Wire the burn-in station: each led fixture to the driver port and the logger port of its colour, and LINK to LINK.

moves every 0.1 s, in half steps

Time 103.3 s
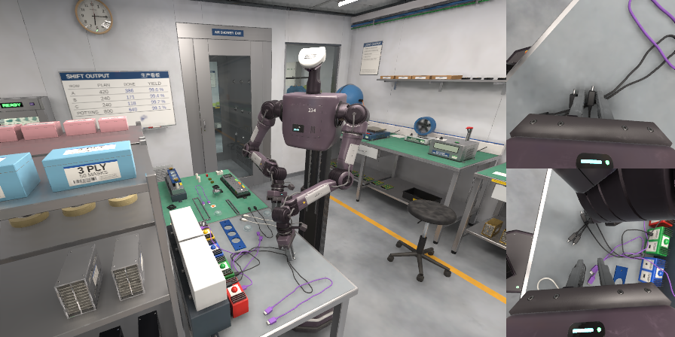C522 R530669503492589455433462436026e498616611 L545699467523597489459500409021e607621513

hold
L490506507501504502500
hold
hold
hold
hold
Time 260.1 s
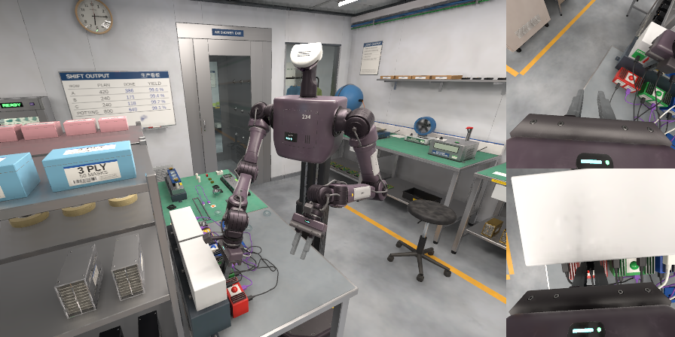C522 R476667410476597489456500590012e496608507 L538644406461579452420496560026e632621483

hold
hold
R501498504498500501514
hold
hold
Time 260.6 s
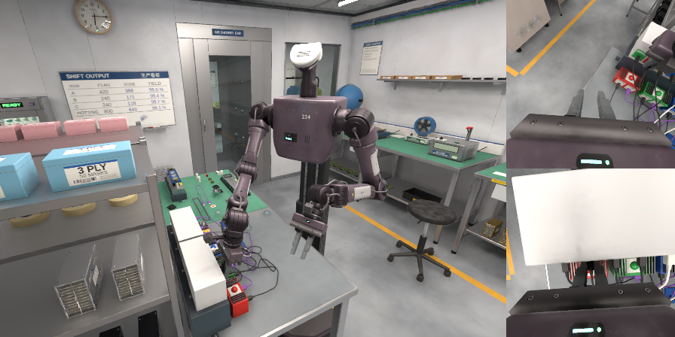C522 R476667410476596488456500590012e496609507 L539644407461579452420496560026e633621483

hold
hold
hold
R502492503 L498498504501500502504
R503480505 L496500505504496502500
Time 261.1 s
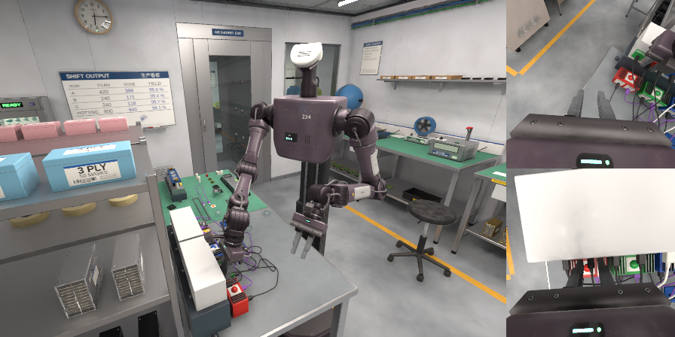C522 R477666411476596488456500590026e496609508 L539644407460579453420495560026e632621484

R506462513 L492500510508490504500
R506442523500496500500 L487498514512486506500
R495440542499486503504 L484498519516482509500
R478458566499474506500 L480498521517478510500
R462474582497466507500 L479498522518476509500
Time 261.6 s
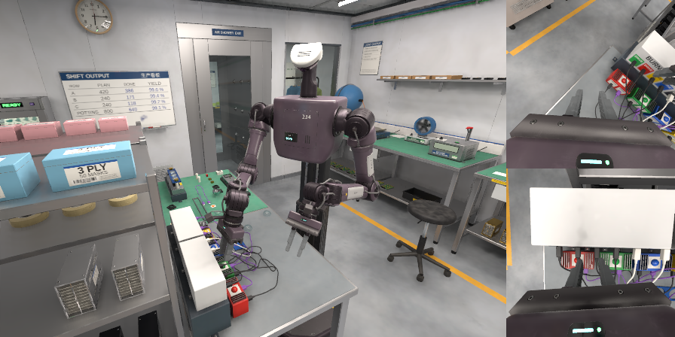C522 R475654422475596484443499582030e496615517 L535644411462582457412482544030e626623487

R455482587498464508500 L479500519518474509500
R457484586500464510500 L478502520518474509500
R459486584501466512500 L479500519518474509500
R459486584501466512500 L482498520518474509500
R459484584499466513500 L482500520518474509500
